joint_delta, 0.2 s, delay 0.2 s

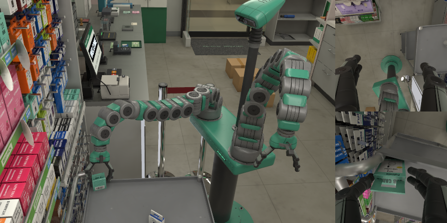R joints -43 29 15 -5 12 33 -164, 822 149 868, 16 26 -95, -99 3 -15, 71, tips 0 -45 146, 12 44 147, -12 44 147. L joints 50 2 10 19 -20 33 101, 229 614 1161, 0 0 -100, 91 -41 0, 126, tips 0 75 145, 12 -74 147, -12 -74 147. Camera 974 1316 1953, -33 -79 -52, -93 37 3

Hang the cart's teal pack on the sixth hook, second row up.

R500500500500500500500484t500509500i500492500m500492500
